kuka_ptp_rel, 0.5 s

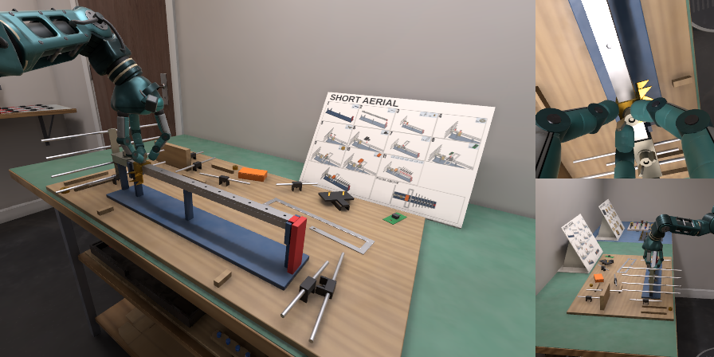R joints -29 27 75 -38 -89 -109, 523 168 132, 1 0 -100, -70 72 0, 15, tips 0 -15 152, 13 8 152, -14 8 153. Torso joints 797. Base. Camera 210 -362 315, 78 50 -38, 56 -83 5

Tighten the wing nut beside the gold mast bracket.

PTP_REL {A1 0.35, A2 7.07, A3 -12.44, A4 -0.26, A5 -15.70, A6 27.44}
GRIP(12.9)
SET_middle({middle_x 1.5, middle_y -1.2, middle_z -1.6})
